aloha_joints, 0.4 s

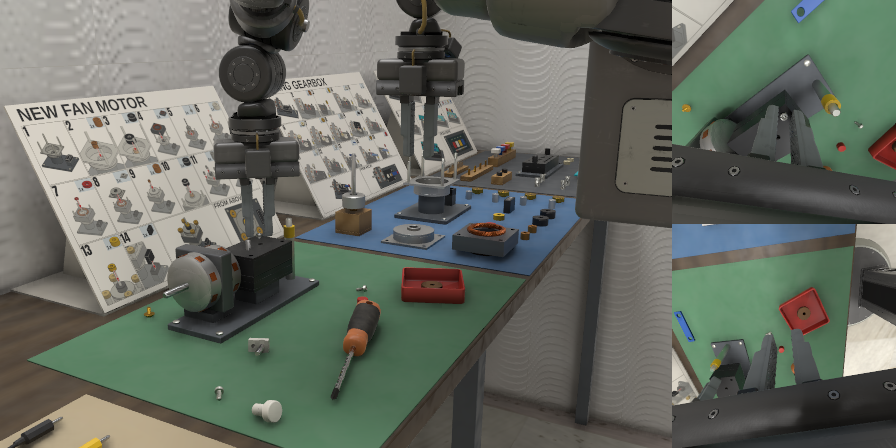R joints 120 23 -107 133 -68 17 105, 390 -151 197, 0 0 -100, -100 -7 0, 18. L joints 100 -8 -112 66 -72 18 112, 570 -13 94, 0 0 -100, -79 -61 0, 14. Torso joints 749. Base. Camera 57 739 345, 45 -85 -26, -89 -46 -1
[1.738, -0.139, -1.961, 1.146, -1.257, 0.317, 1.956, 0.13, 2.088, 0.393, -1.868, 2.316, -1.186, 0.290, 1.837, 0.16, 0.749, 0.000, 0.000, 0.000]

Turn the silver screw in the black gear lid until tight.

[1.740, -0.139, -1.967, 1.152, -1.251, 0.320, 2.438, 0.13, 2.087, 0.393, -1.868, 2.316, -1.186, 0.289, 1.838, 0.16, 0.749, 0.000, 0.000, 0.000]
